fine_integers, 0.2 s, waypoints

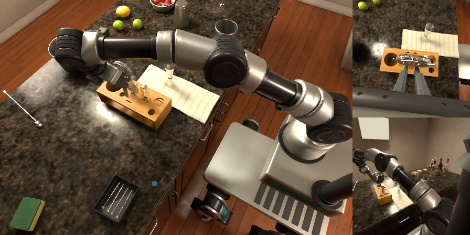R 642 159 1143, 2 -40 -92, -100 3 -4, 20. Camera 219 500 1782, 26 -43 -86, -86 -51 0
64235,15949,114266,19692,-20509,4451,1995

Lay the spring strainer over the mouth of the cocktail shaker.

62972,14910,119439,19621,-22853,3780,37
